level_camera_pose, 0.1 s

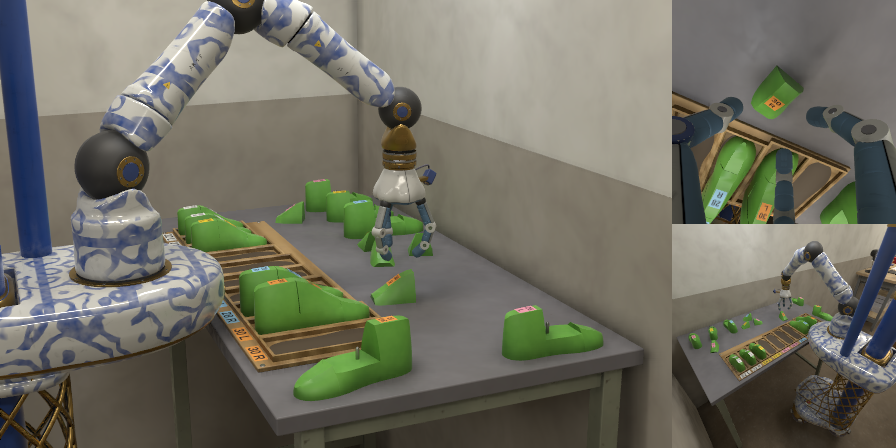R 103 505 1618, -1 100 0, 32 0 -95, 61, tips 0 -51 147, 28 17 147, -28 16 147. Base. Camera 1456, 0 27 96, 100 2 0
R526626654499600500532500405061t500500500i500500500m500500500 B500500500

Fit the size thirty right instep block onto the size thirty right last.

R529629651500600500520500402061m500501500
